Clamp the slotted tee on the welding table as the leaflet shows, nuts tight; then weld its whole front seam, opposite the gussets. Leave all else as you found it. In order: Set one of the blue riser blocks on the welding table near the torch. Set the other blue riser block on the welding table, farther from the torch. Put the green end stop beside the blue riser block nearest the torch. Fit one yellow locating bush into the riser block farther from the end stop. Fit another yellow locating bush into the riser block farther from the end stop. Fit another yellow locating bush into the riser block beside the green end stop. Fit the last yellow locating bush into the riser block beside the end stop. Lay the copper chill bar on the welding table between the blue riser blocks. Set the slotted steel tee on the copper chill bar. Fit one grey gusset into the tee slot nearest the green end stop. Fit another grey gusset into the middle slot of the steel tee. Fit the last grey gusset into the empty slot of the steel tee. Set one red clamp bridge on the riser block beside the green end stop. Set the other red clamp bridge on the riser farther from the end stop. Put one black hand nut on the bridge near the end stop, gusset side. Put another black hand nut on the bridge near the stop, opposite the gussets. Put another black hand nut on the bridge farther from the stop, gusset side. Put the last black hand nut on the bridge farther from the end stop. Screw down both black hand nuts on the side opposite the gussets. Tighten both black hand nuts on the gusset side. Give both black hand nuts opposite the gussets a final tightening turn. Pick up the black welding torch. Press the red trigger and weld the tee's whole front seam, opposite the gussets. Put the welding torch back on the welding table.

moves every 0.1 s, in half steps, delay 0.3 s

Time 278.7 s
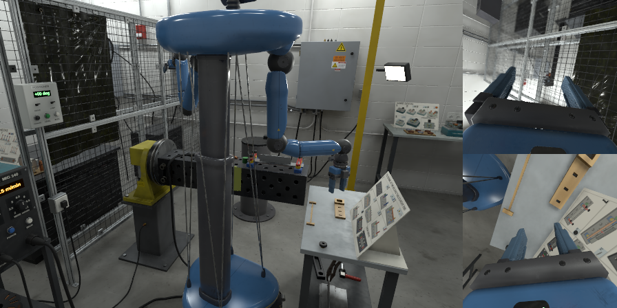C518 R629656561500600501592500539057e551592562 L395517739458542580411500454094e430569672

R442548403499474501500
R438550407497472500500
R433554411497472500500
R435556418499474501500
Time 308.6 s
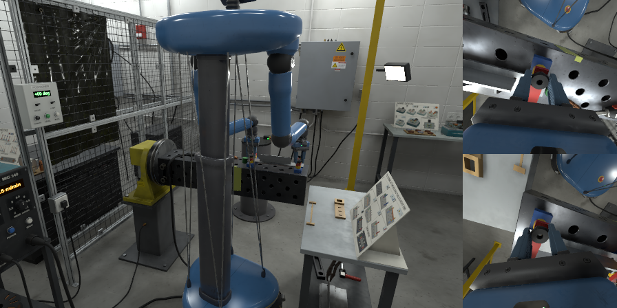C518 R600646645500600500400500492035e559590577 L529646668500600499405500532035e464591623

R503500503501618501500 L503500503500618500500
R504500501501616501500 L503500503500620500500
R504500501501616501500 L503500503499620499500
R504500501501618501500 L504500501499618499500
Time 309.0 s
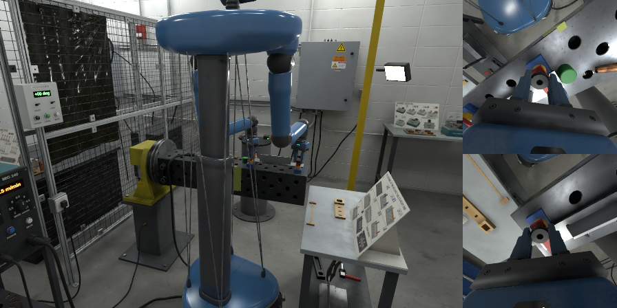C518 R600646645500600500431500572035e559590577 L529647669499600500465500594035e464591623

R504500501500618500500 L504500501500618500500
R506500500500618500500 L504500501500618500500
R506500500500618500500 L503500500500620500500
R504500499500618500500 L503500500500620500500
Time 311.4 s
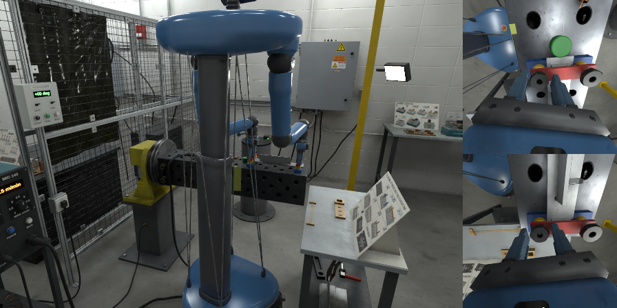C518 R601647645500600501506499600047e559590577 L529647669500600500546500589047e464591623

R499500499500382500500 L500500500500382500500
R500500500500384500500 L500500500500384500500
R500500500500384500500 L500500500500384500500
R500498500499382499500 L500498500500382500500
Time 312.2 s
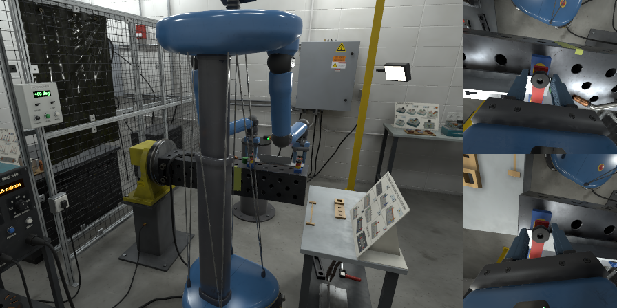C518 R601647645499600500400499496047e559590577 L529647669499600500407500537047e464591623

R500500500500382500500 L501500499501382499500
R500500500500384500500 L500500500500382500500
R500500500500384500500 L500498500500384500500
R500498500500390500500 L500498500500392500500
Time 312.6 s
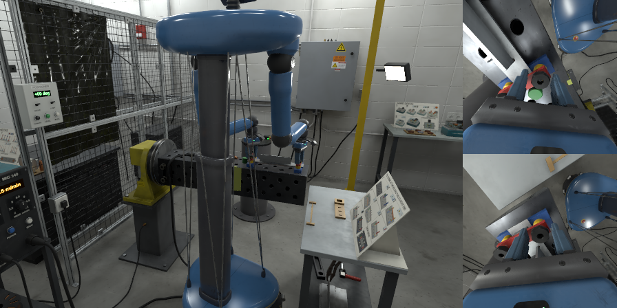C518 R601647645500600500449500414047e559590577 L529647669500600500419500441047e464591623

R500498500501432499500 L500500500500432500500
R500500500501478499500 L500500500500476500500
R499500499500496500500
hold
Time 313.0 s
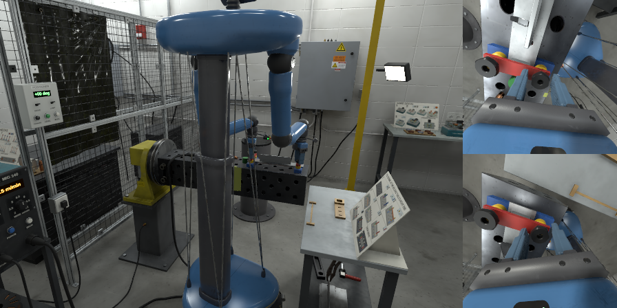C518 R601647645500600500528500404047e559590578 L529647669500600500488500401047e464591623

hold
R501500499500502500460 L500500500500500500460
R501500499500500500460 L500500500500500500460
R500500500500500500460 L500500500500500500460
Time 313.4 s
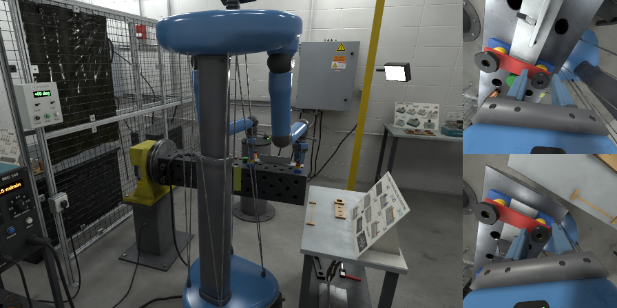C518 R601647645500600500533500405047e559590577 L529647669500600500492500400047e464591623

hold
R501500499500500500464
L499498501501500499465
R501500499500508500500 L499498501501508499500
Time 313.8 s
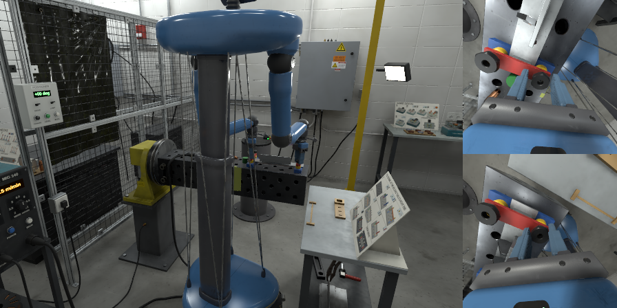C518 R601647645500600500532500405035e559590577 L529647669500600500492500400039e464591623

R500500497500550500500 L499498501500550500500
R500500497500594500500 L499498501501594501500
R500500500500614500500 L500498503501614501500
R500500500500618500500 L500498503500618500500
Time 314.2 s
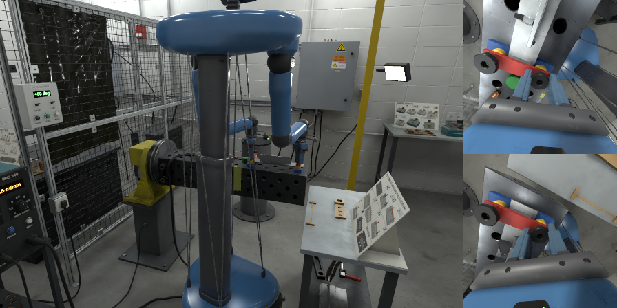C518 R601647645500600500525500403035e559590577 L529647669500600499485500401035e464591623

R500500500500618500500 L500498503500620500500
R500500500500618500500 L500498503500618500500
R500500500501618501500 L501498504500618500500
R500500500501616501500 L501498504500618500500
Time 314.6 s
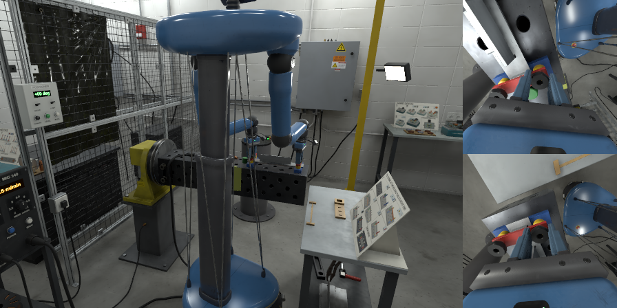C518 R601647645500600500444500417035e559590577 L529647668500600500416500446035e464591623

R501500501500618500500 L501498504500620500500
R501500501499618501500 L501498504501620499500
R501500501500618503500 L503498503500618500500
R501500501501616501500 L503498503500618500500
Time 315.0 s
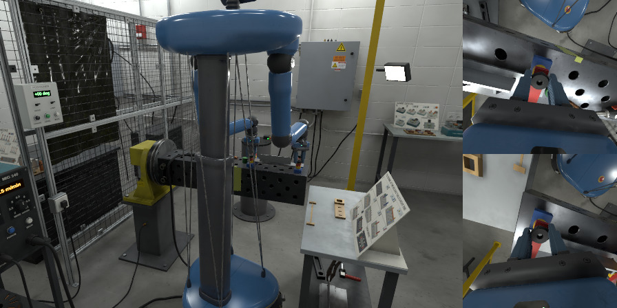C518 R600647645500600500400500491035e559590577 L529647668499600500405500531035e464591623

R503500503501616501500 L503498503499618499500
R504500501501616501500 L503498503499618499500
R504500501500618500500 L504500501499620499500
R504500501500618500500 L504500501500620500500
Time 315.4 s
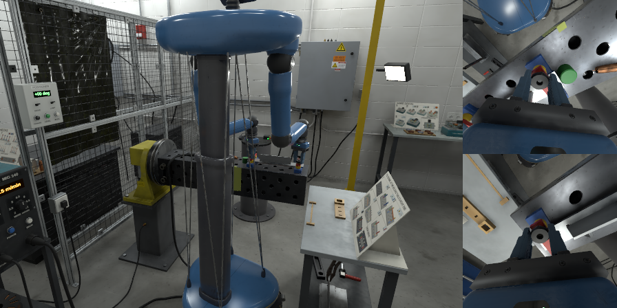C518 R600647645500600500423500564035e559590577 L529647668499600500455500589035e464591623

R504500501501618499500 L504500501500618500500
R503500500501618499500 L504500501500618500500
R504500499500618500500 L503500500500618500500
R504500499500616500500 L503500500500618500500
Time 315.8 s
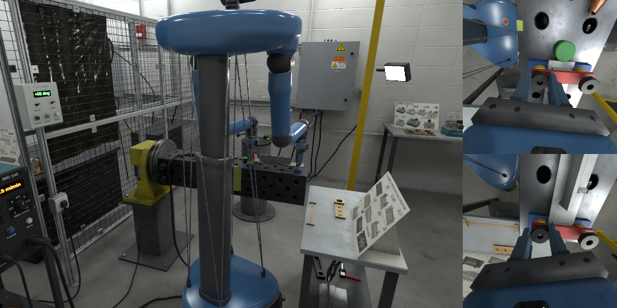C518 R600647645500600500512500599035e559590577 L529647669499600500551500586035e464591623

R504500499500618500500 L503500500500618500500
R504500499500618500500 L503500500500618500500
R503500497500616500500 L501500499499618501500
R503500497500608500500 L501500499499608501500
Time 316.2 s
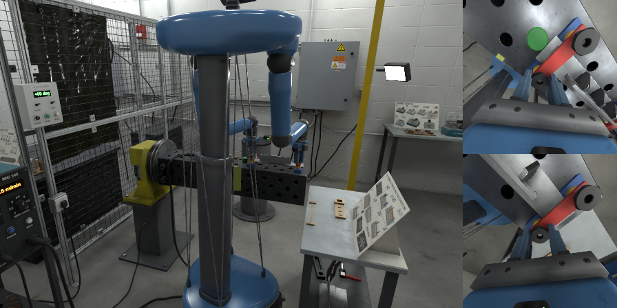C518 R600647646500600501585500553035e559590577 L529647669500600501599500514035e464591623

R503500497500568500500 L501500499500568500500
R503500497500524500500 L500498500500524500500
hold
hold
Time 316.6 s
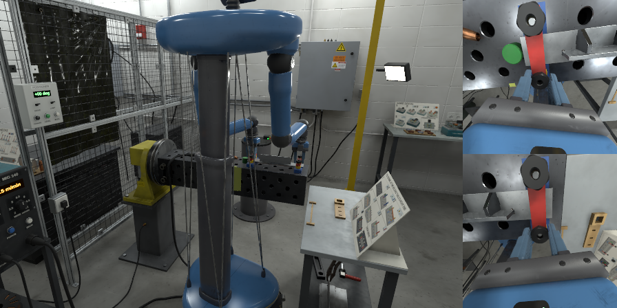C518 R601647646500600501597500475035e559590577 L529647669500600500578500437035e464591623

R501500499500500500500
hold
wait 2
R500500500500500500500
hold
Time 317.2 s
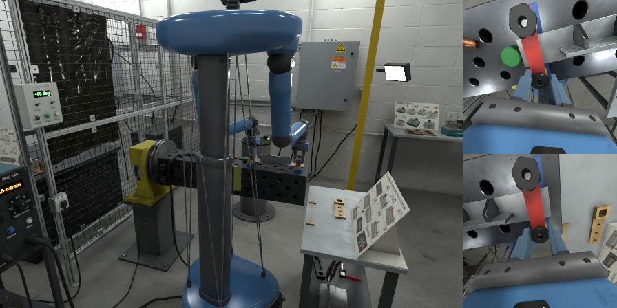C518 R601647646501600501595500469035e559590577 L529647669500600500575500434035e464591623

hold
hold
R500500500500500500512 L500498500500500500512
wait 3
R500498500500498500500
R501490499500470500500 L500492500500472500500
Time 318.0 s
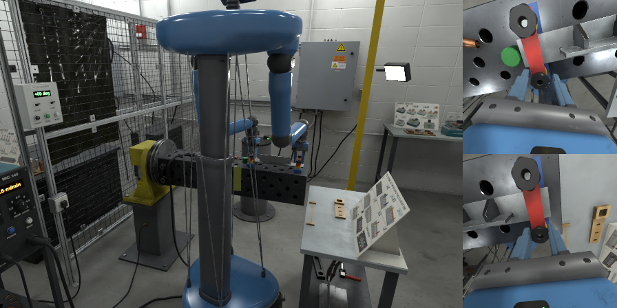C518 R601647646501600501595500469039e559590577 L529647669500600500575500434047e464591623

R501480499500426500500 L500480500500426500500
R500472497500398500500 L500472500500398500500
R500470497500390500500 L500470500500392500500
R501478501500390500500 L501478501500390500500
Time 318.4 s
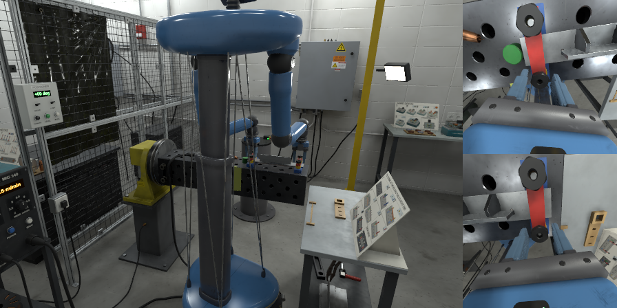C518 R601646646500600501598500478047e559590577 L529646669500600500580500441047e464591623

R503488509500390500500 L503490506500390500500
R503496514499390499500 L504496513500390500500
R505498520499390499500 L505498520500390500500
R508498526500390500500 L507498524499390501500
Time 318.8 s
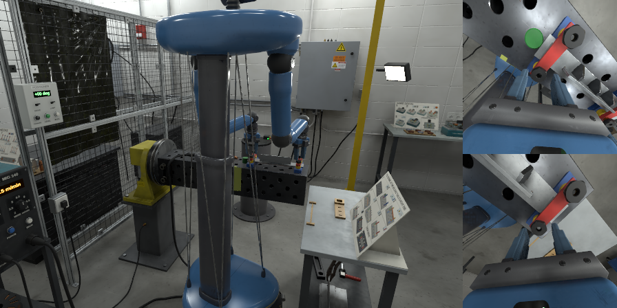C518 R601640646500600501577499563047e559590577 L530640669500600500596500527047e464591624

R508498528500390500500 L508498528499390501500
R511498531500390500500 L511498531500390500500
R512498533500390500500 L509498533500390500500
R511496534500392500500 L511498534500390500500
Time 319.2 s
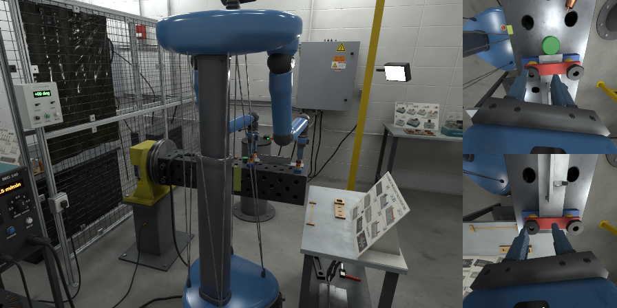C518 R602640650500600501515499599047e561589581 L531640673500600500554500584047e467591626

R509496536500390500500 L511498534501390501500
R511498534500390500500 L511496534501390501500
R511498531500390500500 L509496533501390499500
R509498527501390499500 L508498528501390499500
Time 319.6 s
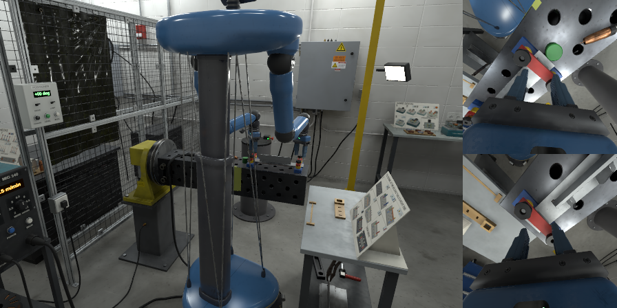C518 R605640657499600500437499578047e564586588 L533640680500600499473500596047e471590630

R508496526501390499500 L507498524500390500500
R505498520500390500500 L505498520500390500500
R504500513500390500500 L504500513500390500500
R501510507500390500500 L504508507500390500500
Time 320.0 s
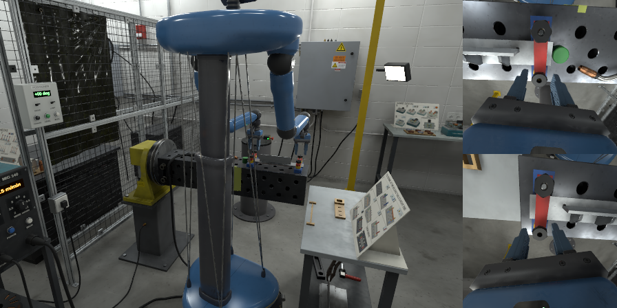C518 R607639664499600500400499505047e568584594 L535639687500600500411500545047e475589635

R501518504500392500500 L501520501500392500500
R501526501501390499500 L500526500501392499500
R500528500501390499500 L500528500501390499500
R499520499500420500500 L499522499500418500500
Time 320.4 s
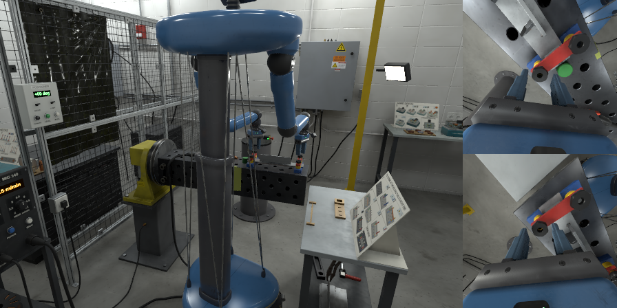C518 R608641667499600499437499422047e569582598 L536641691500600499411499454047e478588637

R500508500500464500500 L499510499500464500500
hold
hold
hold
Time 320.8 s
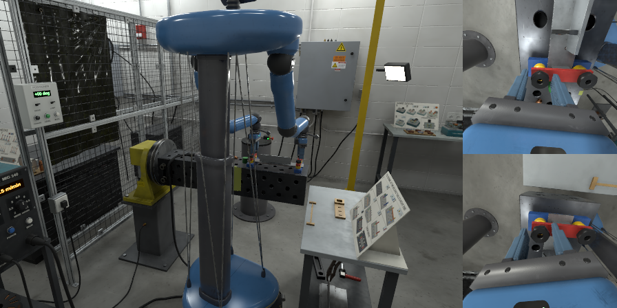C518 R608646667500600500499500400047e569582598 L536646691500600500459500409047e477588637

hold
R499500499500500500460 L501498499500500500460
R497500497500508500460 L501500499500508500460
R499498499500546500460 L501500499500546500460
R500498500500588500460 L501500499500586500461
R501498499500606500490 L500498500500604500500
